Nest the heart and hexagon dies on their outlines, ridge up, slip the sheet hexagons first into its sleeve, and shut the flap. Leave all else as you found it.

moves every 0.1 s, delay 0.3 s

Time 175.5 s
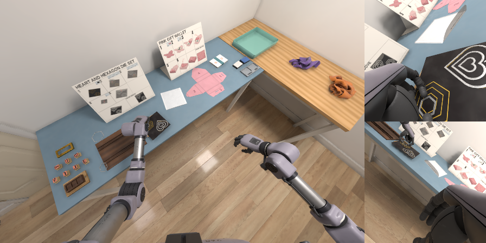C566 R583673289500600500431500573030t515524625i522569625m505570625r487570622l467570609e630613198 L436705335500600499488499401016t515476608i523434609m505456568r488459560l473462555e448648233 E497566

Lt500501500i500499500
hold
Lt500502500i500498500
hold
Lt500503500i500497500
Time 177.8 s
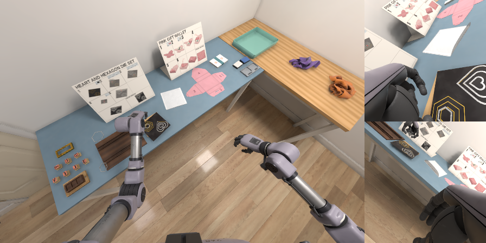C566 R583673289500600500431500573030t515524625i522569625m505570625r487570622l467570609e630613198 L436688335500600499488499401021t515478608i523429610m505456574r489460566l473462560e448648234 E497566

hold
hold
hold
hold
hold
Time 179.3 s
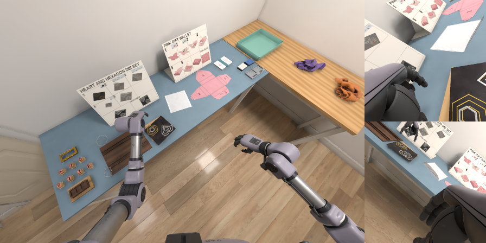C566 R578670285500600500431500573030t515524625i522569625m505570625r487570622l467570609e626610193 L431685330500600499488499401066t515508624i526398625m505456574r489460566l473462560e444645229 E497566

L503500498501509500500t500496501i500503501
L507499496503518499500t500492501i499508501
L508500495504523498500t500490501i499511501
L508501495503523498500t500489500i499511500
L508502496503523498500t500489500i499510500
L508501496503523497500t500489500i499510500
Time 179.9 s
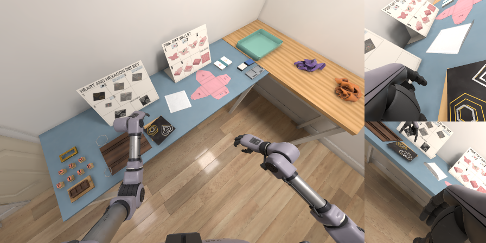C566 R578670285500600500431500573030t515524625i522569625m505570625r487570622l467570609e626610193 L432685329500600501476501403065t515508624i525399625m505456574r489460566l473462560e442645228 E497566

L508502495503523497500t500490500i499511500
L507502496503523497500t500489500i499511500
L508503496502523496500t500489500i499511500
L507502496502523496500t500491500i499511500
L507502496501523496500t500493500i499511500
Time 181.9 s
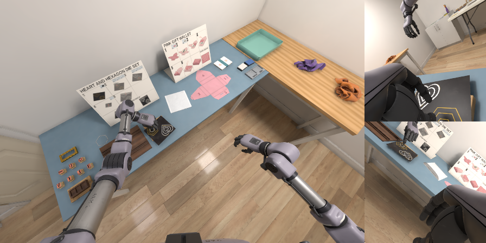C566 R578670285500600500431500573030t515524625i522569625m505570625r487570622l467570609e626610193 L448692322524597494404525512009t515471625i522438625m505456574r489460566l473462559e431627257 E497566

hold
hold
L500502500
L500504500
L500505500500499501500
L500504500
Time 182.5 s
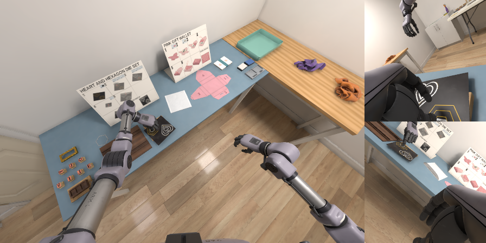C566 R578670285500600500431500573030t515524625i522569625m505570625r487570622l467570609e626610193 L448694322524597494404525512010t515471625i522437625m505456574r489460566l473462560e431625259 E497566

L500504499
L500503500
L501501500
L502500500
L503501499
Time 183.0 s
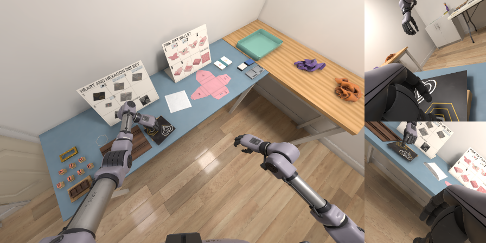C566 R579670285500600500431500573030t515524625i522569625m505570625r487570622l467570609e626610193 L448696322524597494404524511010t515471625i522437625m505456574r489460566l473462560e431625259 E497566

hold
L502500499
L503500498t499500499
hold
L502500499
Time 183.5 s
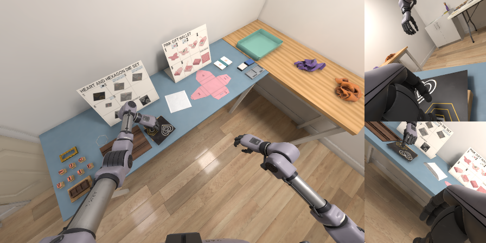C566 R578670285500600500431500573030t515524625i522569625m505570625r487570622l467570609e626610193 L449696322523597494404524511010t515471625i522437625m505456574r489460566l473462560e432625259 E497566

L502501499t501500500
L502500498
L501500499
hold
hold
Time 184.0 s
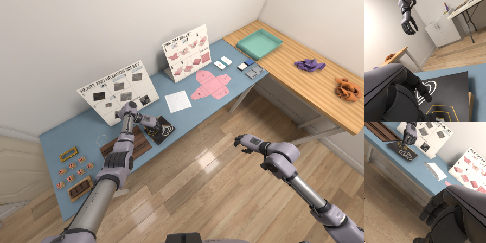C566 R578670285500600500431500573030t515524625i522569625m505570625r487570622l467570609e626610193 L450696321523597494404524511009t514471624i522437625m505456574r489460566l473462560e433626258 E497566

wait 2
L499500500
L498499500
L499496500
L499492500
L498484499
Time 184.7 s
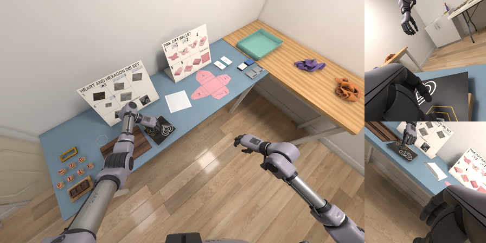C566 R579670285500600500431500573030t515524625i522569625m505570625r487570622l467570609e626610193 L450696321524597494404524511010t515471624i522437625m505456574r489460566l473462560e433627258 E497566

L495479497
L496485497
L499495498500500499500
hold
L500500500
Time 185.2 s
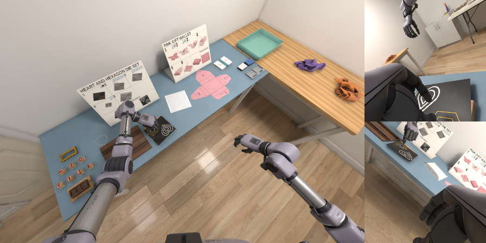C566 R578670285500600500431500573030t515524625i522569625m505570625r487570622l467570609e626610193 L448689320523597495403524511010t515471624i522437625m505456574r489460566l473462560e432630254 E497566

L498499498t500503500i500497500
L487496488501501501500t500506500i501493500
L475494476501502501500t500509500i501490500
L465495467501503501500t500509500i501491500
L462497464501503501500
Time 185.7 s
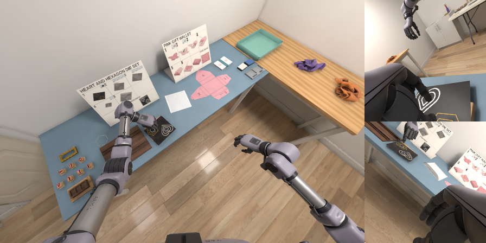C566 R579670285500600500431500573030t515524625i522569625m505570625r487570622l467570609e626610193 L448688319524597495404525511012t515473624i522435625m505456574r489460566l473462560e431631253 E497566

L461499462501503501500
L462500463501504501500
L462500464501504501500
L463501464501503501500
L462502462501503501500
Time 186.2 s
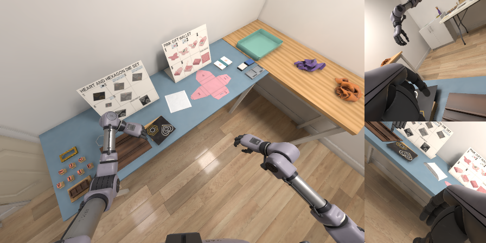C566 R578670285500600500431500573030t515524625i522569625m505570625r487570622l467570609e626610193 L430686302521598496404521517027t515482624i523425625m505456574r489460566l473462560e418638236 E497566

L462502463501503501500
L461502463501503501500
L461503463502503501500
L462503463502503501500
L462504463501503501500
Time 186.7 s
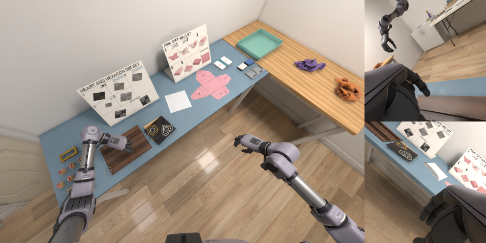C566 R578670285500600500431500573030t515524625i522569625m505570625r487570622l467570609e626610194 L410687283519598498404519523027t515483624i523425625m505456574r489460566l473462560e399636218 E497566

L463504465501503501500
L462505464502503501500
L463508464502503501500
L467511467501503501500
L480508480
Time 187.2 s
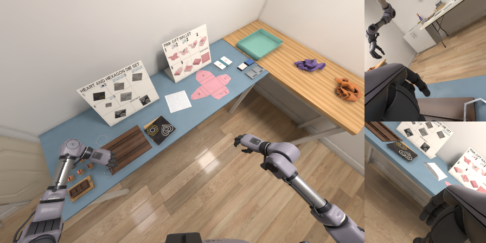C566 R579670285500600500431500573030t515524625i522569625m505570625r487570622l467570609e626610193 L390689263516599500405516529027t515483624i523425625m505456574r489460566l473462560e382625201 E497566

L492503492
L499500500
hold
L500502500500500501500
L502509498502500503500
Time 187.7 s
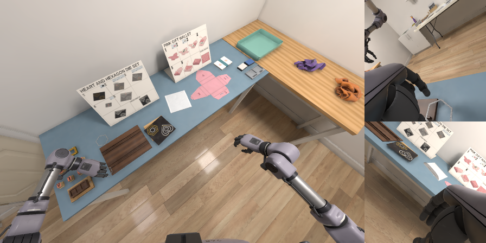C566 R579670285500600500431500573030t515524625i522569625m505570625r487570622l467570609e626610193 L379692252515599501406514532027t515483624i523425625m505456574r489460566l473462560e374616194 E497566

L504517497503500506500
L505517498502499505500
L504513501
L501507502
L500504501
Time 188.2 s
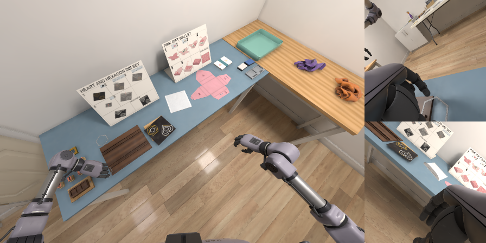C566 R578670285500600500431500573030t515524625i522569625m505570625r487570622l467570609e626610193 L380696252510599503406508532027t515483624i523425625m505456574r489460566l473462560e375618192 E497566

hold
hold
Lt500498500i500501500
Lt500495500i500504500
hold
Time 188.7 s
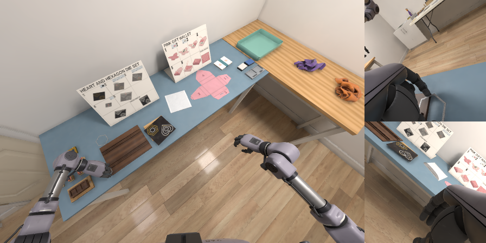C566 R578670285500600500431500573030t515524625i522569625m505570625r487570622l467570609e626610193 L380699252509600504405508531027t515483624i523425625m505456574r489460566l473462560e378621193 E497566

Lt500496500i500504500
Lt500497500i500504500
Lt500497500i500499500
Lt500498500i500503500m500501499l500500499
Lt500496499i499505499m500500497r500500498l500500497
Lr500500497
Lm500500497r500500497l500500497
Lm500500497r500500497l500500498
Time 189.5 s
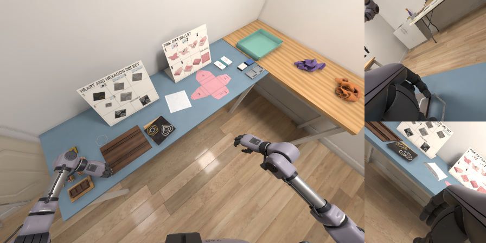C566 R578670285500600500431500573030t515524625i522569625m505570625r487570622l467570609e626610193 L380699252509600504405507531020t515477624i523428626m505456574r489460566l473462560e378621193 E497566

Lm500500497r500500497l500500498
Lm500500497r500499498l500499498
L500499500
hold
Lm500500499r500499499
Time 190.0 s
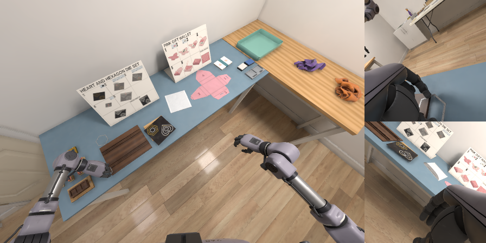C566 R578670285500600500431500573030t515524625i522569625m505570625r487570622l467570609e626610193 L380699252509600504405508531021t514478624i523428626m505456569r489460561l473462555e378621193 E497566

L500499499
L499498499
L499497500
L499496500
L500495499
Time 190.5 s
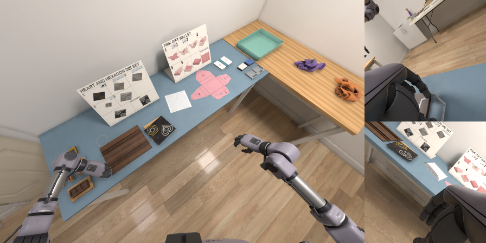C566 R579670285500600500431500573030t515524625i522569625m505570625r487570622l467570609e626610193 L380699252509600504405508531021t514478624i523429626m505456566r488458559l473461554e378620192 E497566

L499493498
L499492498
L498490498
L498490498
L498491499
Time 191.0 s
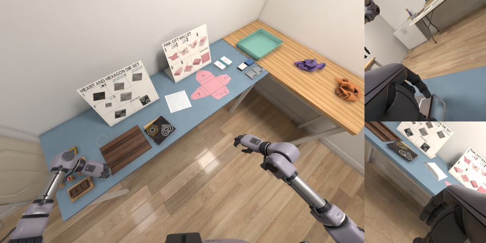C566 R578670285500600500431500573030t515524625i522569625m505570625r487570622l467570609e626610193 L380696251509600504405507531021t514478624i523429626m505456566r488458559l473461554e376618191 E497566

L499492499
L499494499
hold
hold
hold
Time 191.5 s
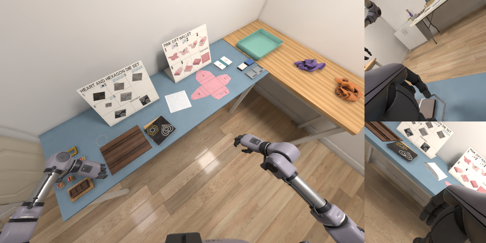C566 R579670285500600500431500573030t515524625i522569625m505570625r487570622l467570609e626610193 L379691251509600504405507531021t514478624i523429626m505456566r488458559l473461554e372612190 E497566

L500499500
hold
L503500503500498500500
L506501507499496501500
L512501513498492502500
L517500518497488502500
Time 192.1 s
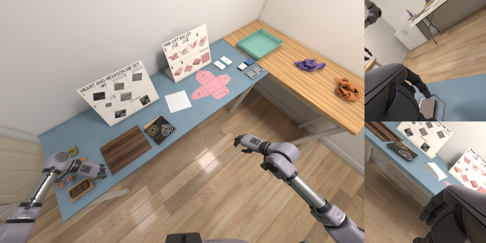C566 R578670285500600500431500573030t515524625i522569625m505570625r487570622l467570609e626610193 L379691251509600504405508531021t514478624i523429626m505456566r488458559l473461554e371611190 E497566

L523500525496485502500
L528500531495484503500
L532501535495484503500
L533501536496483502500
L534500537496483502500
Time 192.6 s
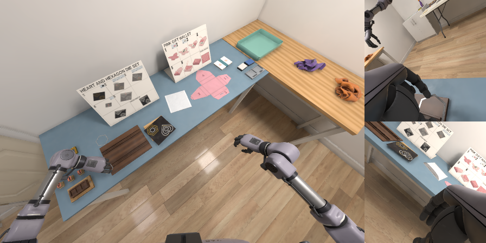C566 R578670285500600500431500573030t515524625i522569625m505570625r487570622l467570609e626610193 L385691258506600500401506515021t514478624i523429626m505456566r488458559l473461554e375617192 E497566

L534500537495483502500
L535501539495483501500
L533501537495484501500
L533500537495485501500
L534500538496486501500
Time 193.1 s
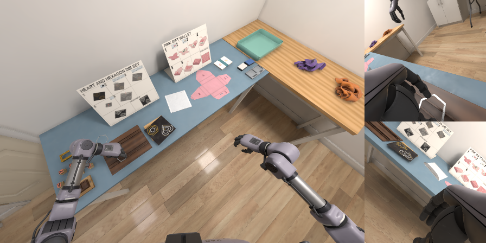C566 R578670285500600500431500573030t515524625i522569625m505570625r487570622l467570609e626610193 L403691277503600492401502484021t514478624i523429626m505456566r488458559l473461554e391633202 E497566

L534500538497490500500
L533500536498494500500
L534500536
L535501537
L532500535
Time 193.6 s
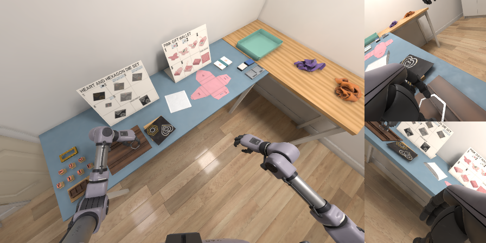C566 R579670285500600500431500573030t515524625i522569625m505570625r487570622l467570609e626610193 L420692296506599485408499460021t514478624i523429626m505456566r488458559l473461554e411642219 E497566

L529500532
L525500527
L520500521
L513500514
L508501509
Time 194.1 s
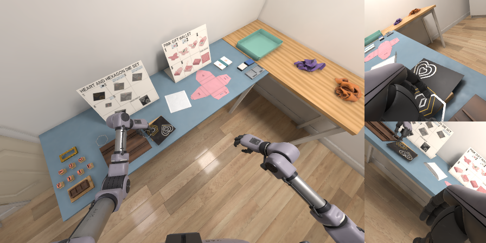C566 R578670285500600500431500573030t515524625i522569625m505570625r487570622l467570609e626610193 L437692315506598484409498458021t514478624i523429626m505456566r488458559l473461554e429640238 E497566

L504504504
L501506502
L500507500
L499506500
hold
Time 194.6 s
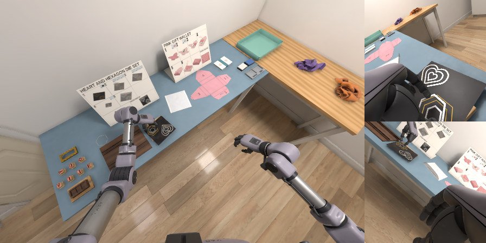C566 R579670285500600500431500573030t515524625i522569625m505570625r487570622l467570609e626610193 L444693322506599484409498458021t514478624i523429626m505456566r488458559l473461554e435637245 E497566

hold
L500500500
hold
L500501500
L499503500500499500500
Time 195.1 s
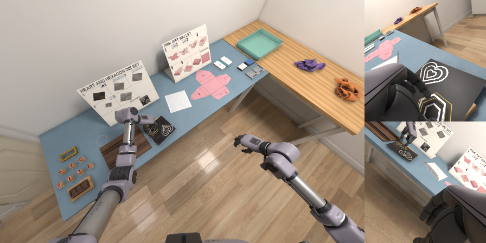C566 R578670285500600500431500573030t515524625i522569625m505570625r487570622l467570609e626610193 L443695322506599484409498458021t514478624i523429626m505456566r488458559l473461554e435637245 E497566

L499505501
L499506501
L500506501
L500504500500500501500
hold
hold
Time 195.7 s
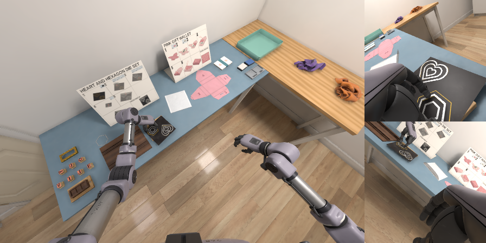C566 R578670285500600500431500573030t515524625i522569625m505570625r487570622l467570609e626610193 L443697322506599484410498457021t514478624i523429626m505456566r488458559l473461554e434636246 E497566

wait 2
Lt501499500i500501500m500500503r500501503l500500502
Lt500502500i500498500m500500506r500501505l500501505
Lt500503500i500496500m500500507r500501506
Lt500504500l500501503
Li500495501
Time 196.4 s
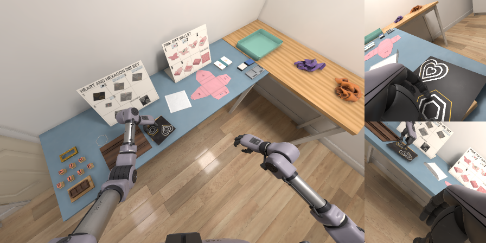C566 R578670285500600500431500573030t515524625i522569625m505570625r487570622l467570609e626610193 L443697322505599484410498457021t515479624i523429625m505456568r489459561l473462555e435636246 E497566

L500501499l500500501
L500499499t501502501
L500491499t500500501i500496501
L500478500t500499500i500498500
L500471500i500501500
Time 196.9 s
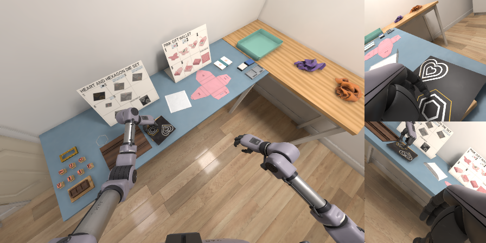C566 R578670285500600500431500573030t515524625i522569625m505570625r487570622l467570609e626610193 L443697322505599484410498457026t515482624i523426626m505456574r489460566l473463559e435636246 E497566

L500473500
L500481500
L500491500
hold
L500500500
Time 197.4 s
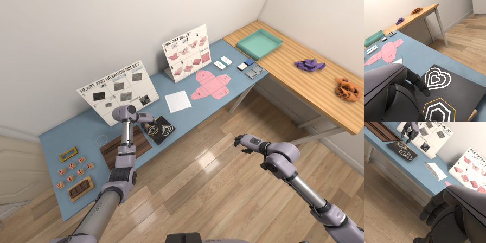C566 R579670285500600500431500573030t515524625i522569625m505570625r487570622l467570609e626610193 L443686322505599484410498457026t515482624i523425626m505456574r489460566l473462560e434637244 E497566

hold
L488500498501498500500t500503500i500498499
L468501493503496501500t500507500i501494499
L451503489505494502500t500510500i501491500
L445503488506493502500t500508500i501492500
L446503489506493502500
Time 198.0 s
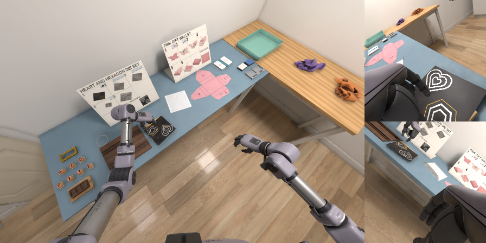C566 R579670285500600500431500573030t515524625i522569625m505570625r487570622l467570609e626610193 L442685322505599485410498456027t515482624i523424626m505456574r489460566l473462560e433637244 E497566

L447503489505493502500
L447503489505493502500
L446503489505493502500
L446504489505493503500
L447504489505493503500
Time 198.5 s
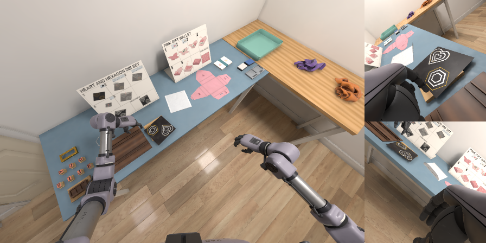C566 R579670285500600500431500573030t515524625i522569625m505570625r487570622l467570609e626610193 L415686317503600494416499446042t515492624i524415625m505456574r489460566l473462560e413638232 E497566

L447504489505493503500
L446504489505493503500
L447505489505493503500
L448506489505493504500
L447508489505493504500
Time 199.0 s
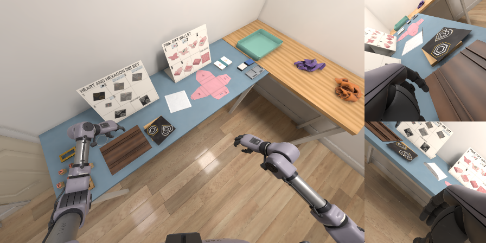C566 R578670285500600500431500573030t515524625i522569625m505570625r487570622l467570609e626610193 L387688311498600503424501436042t515492624i524414625m505456574r489460566l473462560e394632221 E497566

L448511489505493504500
L462510492504495503500
L481506496
L496501500
hold
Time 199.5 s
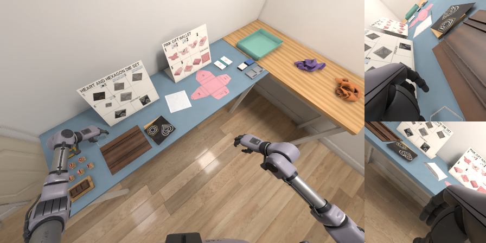C566 R578670285500600500431500573030t515524625i522569625m505570625r487570622l467570609e626610193 L359692306491599511432502427042t515492624i524414625m505456574r489460566l473462560e383624217 E497566

hold
hold
hold
L501501500
hold
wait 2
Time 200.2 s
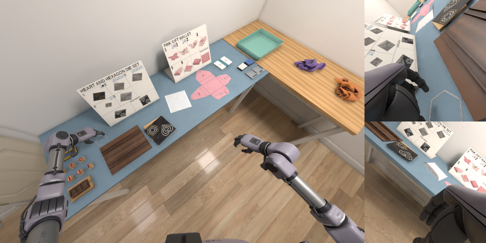C566 R578670285500600500431500573030t515524625i522569625m505570625r487570622l467570609e626610193 L354693305489599513434503425042t515492624i524414625m505456574r489460566l473462560e382623217 E497566

L501508500500498500500
L502516500500496501500
L502517499
L501512500
L500509500
